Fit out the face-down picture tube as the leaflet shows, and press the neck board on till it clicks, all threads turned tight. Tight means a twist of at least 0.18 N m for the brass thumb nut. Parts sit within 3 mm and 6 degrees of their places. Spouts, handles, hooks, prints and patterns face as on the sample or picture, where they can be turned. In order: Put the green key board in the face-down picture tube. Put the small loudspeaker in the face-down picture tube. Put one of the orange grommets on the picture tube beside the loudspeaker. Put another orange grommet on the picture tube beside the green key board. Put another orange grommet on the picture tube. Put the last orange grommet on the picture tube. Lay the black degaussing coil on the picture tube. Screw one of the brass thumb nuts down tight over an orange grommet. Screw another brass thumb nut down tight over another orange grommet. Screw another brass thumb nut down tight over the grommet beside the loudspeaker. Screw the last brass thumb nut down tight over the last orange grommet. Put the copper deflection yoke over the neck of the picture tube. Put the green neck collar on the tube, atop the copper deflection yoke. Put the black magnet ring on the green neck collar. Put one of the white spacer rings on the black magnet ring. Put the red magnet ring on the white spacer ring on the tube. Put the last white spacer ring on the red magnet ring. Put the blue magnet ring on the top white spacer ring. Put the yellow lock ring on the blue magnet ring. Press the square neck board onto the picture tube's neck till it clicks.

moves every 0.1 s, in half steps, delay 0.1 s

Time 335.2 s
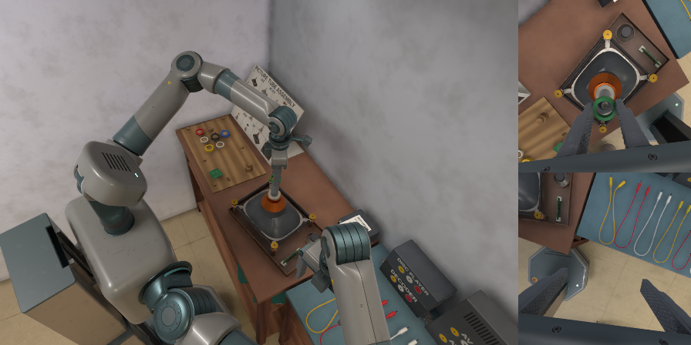C549 R539693318500600500563500423128e546665244 L517718428500600500499500400038e445639474

hold
hold
hold
hold
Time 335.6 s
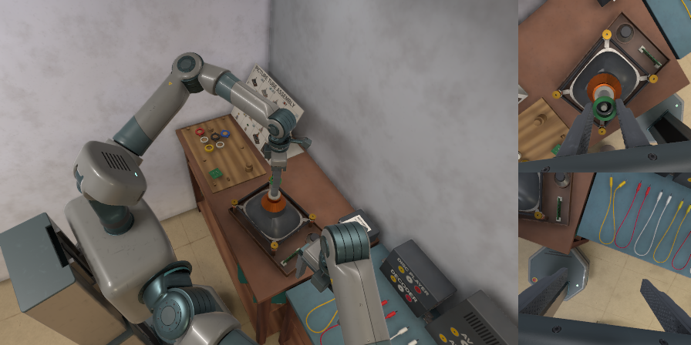C549 R539693318500600500563500423128e546665244 L517719428500600500499500400038e445640474

L495498504
hold
L495500504
hold
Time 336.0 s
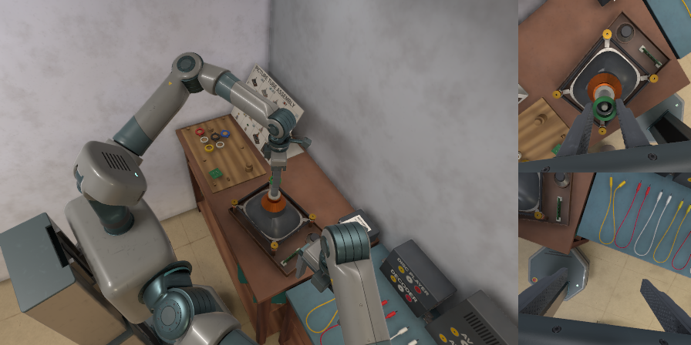C549 R539693318500600500563500422128e546665244 L516719429500600500499500400038e445640474

hold
L497498500
hold
L497500500
L497506500
L497514500
L497520500
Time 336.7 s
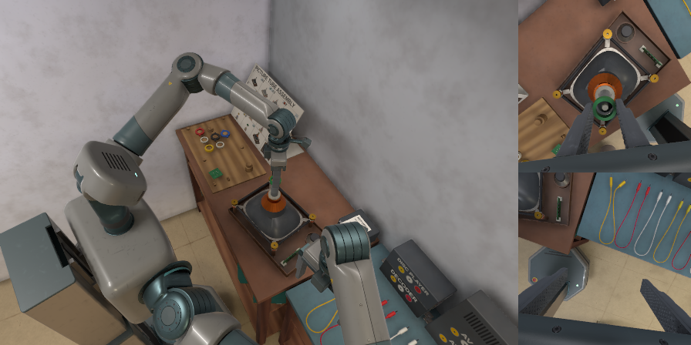C549 R539693318500600500563500423128e546665244 L516719429500600500499500400038e445640474

L497528500
L498536499
L498542499
L497544500e510520503
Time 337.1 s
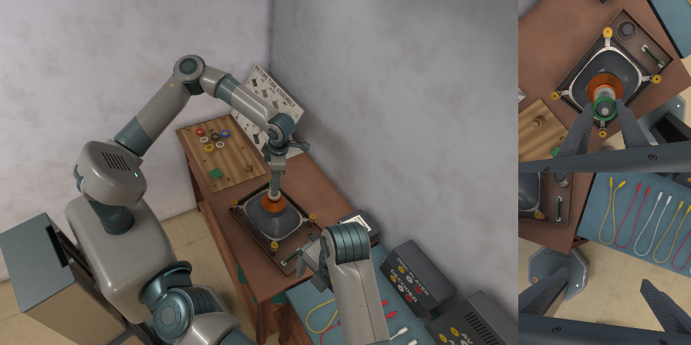C549 R539693318500600500563500423128e546665244 L516724429500600500499500400038e446643475

L496544499
L497544500
L497540500
L497532500
